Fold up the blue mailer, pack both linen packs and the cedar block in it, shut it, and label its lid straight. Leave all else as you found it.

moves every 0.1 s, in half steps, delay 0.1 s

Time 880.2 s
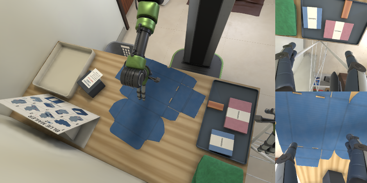C565 R477693343500600500467500406126t500425646i512574647m488574647e495605403 L589670278500600500533500594126t500575645i512426647m488426647e600583341

R500498503 L501496504
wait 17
R499500499497500500500t500501500i500499500m500499500 L499498501497500500500t500499500i500501500m500501500
R494504478486500505500t500509500i500491500m500491500 L496504480487502503500t500491500i500509500m500509500
R487510458475498508500t500512500i500488500m500488500 L491510460474504507500t500488500i500512500m500512500
R490506461473490508500t500511499i500489499m500489499 L488510468467506511500t500489500i500511500m500511500
R496498474476480506500t500510499i500490499m500490499 L489506494465508512500t500489500i500511500m500511500
R505490490481472503500t500511500i500489500m500489500 L489502521465510512500t500489500i500511500m500511500
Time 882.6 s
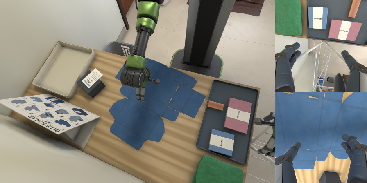C565 R475694337497600491468491406108t500437646i512562647m488562647e496605403 L588671273497600491535510593108t500564646i512438647m488438647e600585342

R507486499486468502500t500512500i500488500m500488500 L491498535465512512500t500489500i500511500m500511500
R508484503489468502500t500512499i500488499m500488499 L490498541465512512500t500489500i500511500m500511500
R510486502489466502500t500505500i500496500m500496500 L489500539468512512500t500489496i500511495m500511495
R513478502486454502500t500518499i500486500m500486500 L485496556467516514500t500489492i500511491m500511491
R520466501484432503500t500508500i500494500m500494500 L478486584468520515500t500487485i500513485m500513485
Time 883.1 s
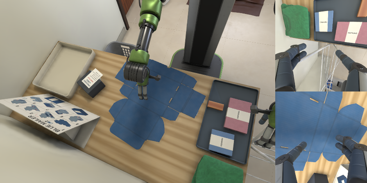C565 R476692336499598479490479403075t500453645i512546646m488546646e499610411 L585671278487594467540535585069t500544644i512458644m488458644e605607367

R527456503486414502500t500500499i500499499m500499499 L472482610471524515500t500488487i500512488m500512488
R533452501487404503500 L466484624478524514500t500489492i500511493m500511493
R537456497488400505500 L460492624487524512500t500498500i500501500m500501500
R540462488490398506500 L456500619494524511500t500492497i500506498m500506498
R544472480490396509500t500499500 L452508615499524508500t500495499i500505499m500505499
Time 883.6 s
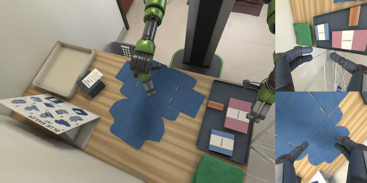C565 R481685335510596473539471413068t500457644i512542646m488542646e503613418 L579669296474586456547551572040t500530630i512472631m488472631e609616391

R544480471490396509500 L452514612504526507500t500491495i500507497m500507497
R544486469490396509500 L452518612505526506500t500486493i500511496m500511496
R546490467488396511500 L452520612507526505500t500497499i500502499m500502499
R546494467489396512500 L449522612510526505500t500505504i500497502m500497502
R545498466489396515500 L449522612510526505500
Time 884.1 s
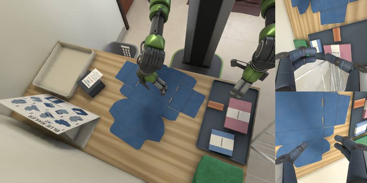C565 R490681330523595478587470461069t500456644i512543646m488543646e506614421 L570672317463585462556553564017t500516625i512482628m488482628e613619408

R545500463488396516500 L448524610512526505500
R543502462488396516500 L450524609512526505500
R543502462488398519500 L448524607514528504500
R543502462486400520500 L450526609515528502500
R545502463486400523500 L447524609520528498500
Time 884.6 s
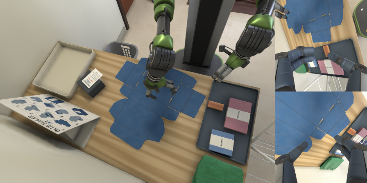C565 R499681323525596488593479530069t500456644i512543646m488543646e508614420 L559677339455586476565550557030t500524630i512477630m488477630e617619417

R546502462484402525500 L447524609524528494500
R537502470487420522500 L458518588523524493500
R524502482491450514500 L473510556
L489504526
hold
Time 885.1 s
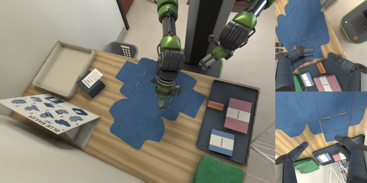C565 R507682316516598493562496578069t500456644i512543646m488543646e510614419 L550681358455589495576541551030t500524630i512477630m488477630e618619417

hold
R500498503
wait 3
R500498503
hold
R501496504
hold
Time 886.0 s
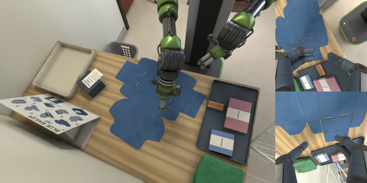C565 R507682315516598492560497580069t500456644i512543646m488543646e510614420 L550681359455589497576540551030t500524630i512477630m488477630e618619417

hold
hold
hold
B499495498
B496483492
B492468484
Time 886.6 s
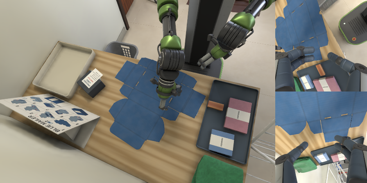C565 R506681316515599493560497580069t500456644i512543646m488543646e507614422 L549681359455589497576540551030t500524630i512477630m488477630e615619418

B488455478
B487449475
B487449475
B489456478
B492468485
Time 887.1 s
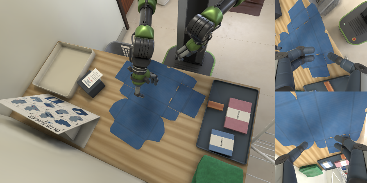C565 R477681335515598491566497575069t500456644i512543646m488543646e489614438 L523681375455590500580540545030t500524630i512477630m488477630e596619426

B496485493
hold
hold
R504500498
hold
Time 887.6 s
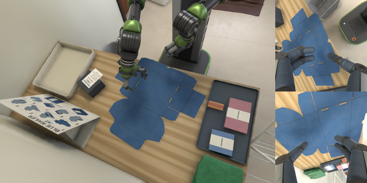C565 R469681341514599491568497574069t500456644i512543646m488543646e482614444 L516681379455589502581540543030t500524630i512477630m488477630e589619430

hold
hold
hold
hold
hold
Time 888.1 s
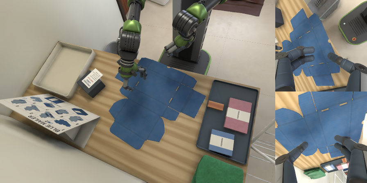C565 R467681342515598491568497573069t500456644i512543646m488543646e481614445 L514681381455589502581540543030t500524630i512477630m488477630e588619430

hold
hold
hold
hold
R500500503 L500502503
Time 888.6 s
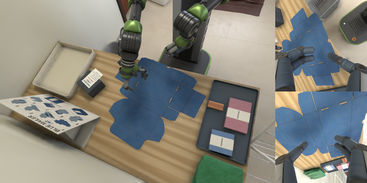C565 R467681341515599491568497574069t500456644i512543646m488543646e481614445 L515681380455589502581540543030t500524630i512477630m488477630e588619430

R501512501e500512497 L501512501e499514499
R501530501e500530497 L501530501e499530499
R501548501e500546497 L501548501e499546499
R500562500e500554497 L500564500e499554499
R499564501e500556497 L499564501e499558499
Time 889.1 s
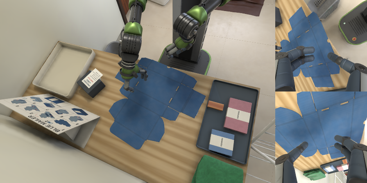C565 R467687342515598491568497574069t500456644i512543646m488543646e481619445 L515686380455589502581540543030t500524630i512477630m488477630e588624430

R499564501e500558497 L500564503e499558499
R500560503e499558499 L500560503e499558499
R500554503e500558500 L500556503e499558499
R501542501e500558500 L501542501e500558500
L501524501
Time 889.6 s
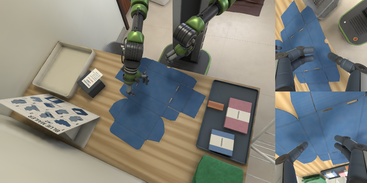C565 R467699342515598491568497574069t500456644i512543646m488543646e481631445 L514699380455589502581540543030t500524630i512477630m488477630e588635430

L501510501
hold
hold
hold
R500500503 E510498
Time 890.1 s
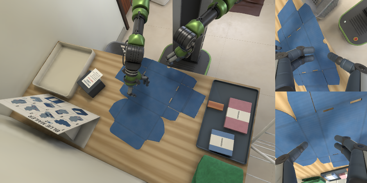C565 R467701342515598491568497574069t500456644i512543646m488543646e481634445 L515701380455589502581540543030t500524630i512477630m488477630e588638430

E534492
E563486
E581482
E577483
E553488
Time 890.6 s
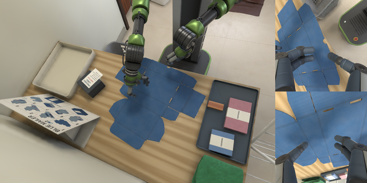C565 R467701342515598491568497574069t500456644i512543646m488543646e481634445 L514701380455589502581540543030t500524630i512477630m488477630e588638430

hold
hold
hold
hold
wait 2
R502526499 L501524502
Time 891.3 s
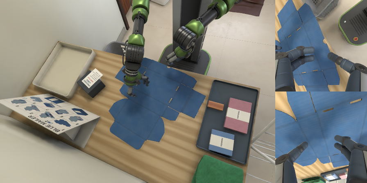C565 R467701342515598491568497574069t500456644i512543646m488543646e481634445 L514701380455589502581540543030t500524630i512477630m488477630e588638430

R500552496 L500548500
R501572493 L502568499
R501574493 L501572497
R500560496 L502554499
R500546500500498500500
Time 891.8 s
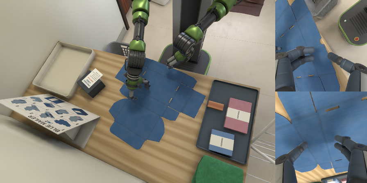C565 R467712340515598491568497574069t500456644i512543645m488543646e481632442 L515711380455589502581540543030t500524630i512477630m488477630e587638429

R500530500
R501524502 L501502502
hold
Rt500498500
hold
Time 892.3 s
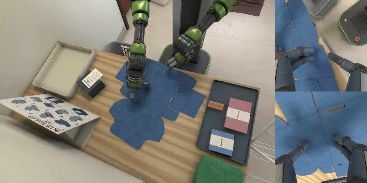C565 R467715340514599490567498574068t500457644i512543645m488543646e481631439 L515713380455589502581540543030t500524630i512477630m488477630e587638429

Rt500497501
hold
hold
Rt500496501 L498512496
Rt500495501i500498501 L497524493
Ri500498502 L494528492
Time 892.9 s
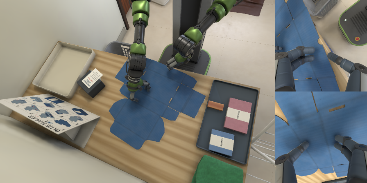C565 R467715340514599490567498574068t500458644i512544644m488543645e481631439 L515714380455589502581540543030t500524630i512477630m488477630e586638428

Rt500495501 L493524490
Rt500494501 L493514490
L492506488
L491504486
Rt500494501 L491502486t500501500
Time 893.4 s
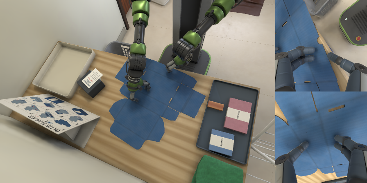C565 R467715340514599491567497574069t500457644i512543645m488543646e481631438 L514717378455589502581540543029t500523629i512477630m488477630e584638427

hold
Rt500494501 L497502493
hold
hold
Rt500493501 L497496495
L498490496t500501501
